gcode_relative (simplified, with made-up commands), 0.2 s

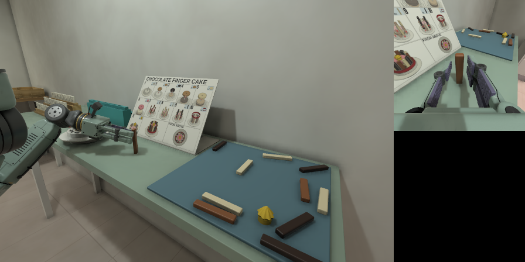R 575 -37 73, 32 -91 -26, -94 -33 0, 34. Base. Camera 82 -474 295, 89 33 -32, 35 -94 2

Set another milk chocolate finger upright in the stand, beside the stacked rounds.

G91 G1 X0.6 Y-1.3 Z2.8 A9.7 B3.4 C0.0 S33.6
